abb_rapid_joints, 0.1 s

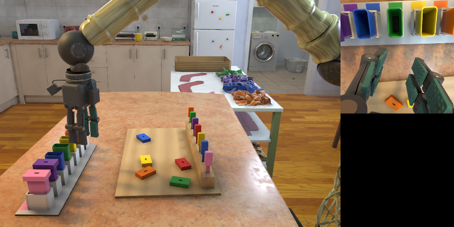R joints 137 27 -9 79 -16 -54 44, 799 -591 125, 1 0 -100, -87 -50 -1, 43. Torso joints 648. Base. Camera 1112 126 454, -62 -71 -34, -75 66 1
MoveAbsJ [137.5,27.3,-9.3,79.2,-16.0,-53.8,43.6], vmax, fine, tool0;
g_MoveTo 43.3;
Set_torso [647.9];
Set_base [0.0,0.0,0.0];

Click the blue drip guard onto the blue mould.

MoveAbsJ [141.1,27.9,-13.5,86.0,-15.8,-49.7,49.3], vmax, fine, tool0;
Set_base [-0.2,0.0,0.0];
